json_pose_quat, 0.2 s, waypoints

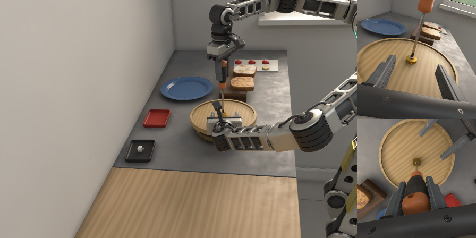R 526 37 1078, 0 0 -100, 42 91 0, 33. L 511 108 958, 15 -97 -18, -99 -15 0, 70. Base. Camera 299 1350 1686, 25 -83 -50, -97 -25 -7
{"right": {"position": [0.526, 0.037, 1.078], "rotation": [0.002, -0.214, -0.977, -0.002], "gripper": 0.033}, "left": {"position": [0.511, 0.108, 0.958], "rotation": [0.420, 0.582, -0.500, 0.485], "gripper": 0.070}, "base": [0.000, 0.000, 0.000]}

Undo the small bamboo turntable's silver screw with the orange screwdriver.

{"right": {"position": [0.527, 0.036, 1.074], "rotation": [0.002, 0.037, -0.999, -0.002], "gripper": 0.023}, "left": {"position": [0.512, 0.108, 0.957]}}
